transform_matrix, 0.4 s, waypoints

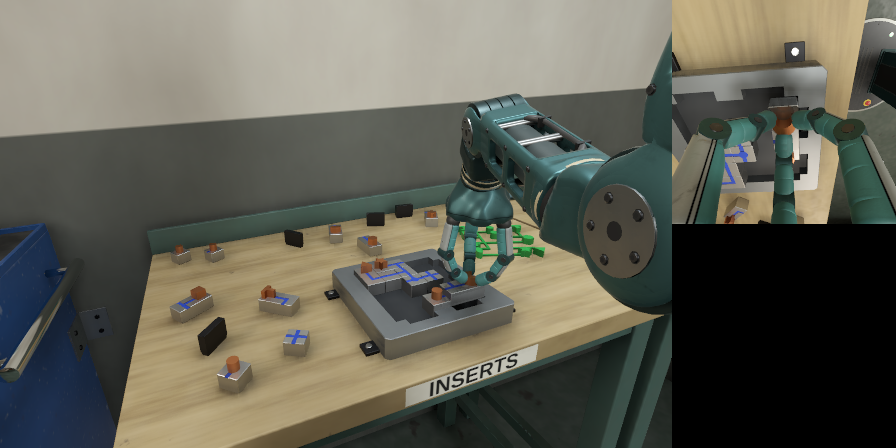R 466 -109 75, 0 3 -100, -87 49 1, 16, tips 0 -17 152, 15 9 152, -12 7 151. Base. Camera 15 224 366, 90 -24 -36, -27 -96 -5
matrix: -0.494 -0.870 0.000 0.466 -0.869 0.494 0.029 -0.109 -0.025 0.015 -1.000 0.075; gripper: 0.016; thumb: 0.000 -0.017 0.152; index: 0.015 0.009 0.152; middle: -0.012 0.007 0.151
base: 0.000 0.000 0.000

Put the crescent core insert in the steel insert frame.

matrix: -0.494 -0.869 0.001 0.466 -0.869 0.494 0.030 -0.109 -0.027 0.014 -1.000 0.065; gripper: 0.024; thumb: 0.000 0.013 0.133; index: -0.023 -0.010 0.120; middle: 0.020 -0.011 0.125
